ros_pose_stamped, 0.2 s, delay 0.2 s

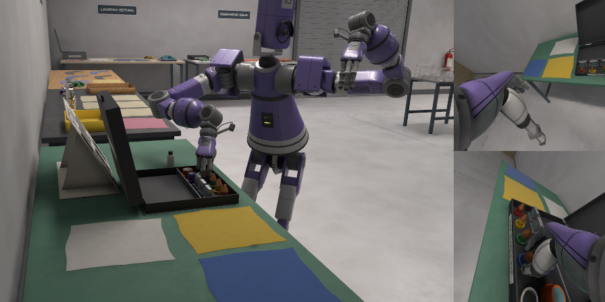R 469 -71 32, 0 0 -100, 97 25 0, 30, tips 15 24 125, 24 69 126, 6 69 125, -10 40 66. L 351 364 383, 0 0 -100, -100 0 0, 96, tips 15 12 123, 21 -106 124, 4 -106 125, -13 -107 122. Base. Camera 1854 599 556, -88 -38 -27, -41 91 3
right_pose: {position: {x: 0.4694, y: -0.0712, z: 0.0323}, orientation: {x: -0.614, y: -0.789, z: 0.000, w: 0.000}}
right_gripper: {position: 0.0300}
right_thumb: {thumb_x: 0.0148, thumb_y: 0.0243, thumb_z: 0.1245}
right_index: {index_x: 0.0236, index_y: 0.0693, index_z: 0.1257}
right_middle: {middle_x: 0.0064, middle_y: 0.0693, middle_z: 0.1253}
right_ring: {ring_x: -0.0098, ring_y: 0.0399, ring_z: 0.0659}
left_pose: {position: {x: 0.3507, y: 0.3642, z: 0.3829}, orientation: {x: -0.707, y: 0.707, z: 0.000, w: 0.000}}
left_gripper: {position: 0.0960}
left_thumb: {thumb_x: 0.0150, thumb_y: 0.0120, thumb_z: 0.1231}
left_index: {index_x: 0.0211, index_y: -0.1057, index_z: 0.1242}
left_middle: {middle_x: 0.0040, middle_y: -0.1062, middle_z: 0.1253}
left_ring: {ring_x: -0.0126, ring_y: -0.1069, ring_z: 0.1215}
base: {forward: 0.0000, left: 0.0000, turn_left: 0.000}

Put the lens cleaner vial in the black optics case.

right_pose: {position: {x: 0.4692, y: -0.0711, z: 0.0490}, orientation: {x: -0.614, y: -0.789, z: 0.000, w: 0.000}}
right_thumb: {thumb_x: 0.0149, thumb_y: 0.0239, thumb_z: 0.1245}
right_index: {index_x: 0.0235, index_y: 0.0694, index_z: 0.1256}
right_middle: {middle_x: 0.0064, middle_y: 0.0693, middle_z: 0.1252}
right_ring: {ring_x: -0.0098, ring_y: 0.0399, ring_z: 0.0660}
base: {forward: 0.0000, left: -0.0003, turn_left: 0.000}
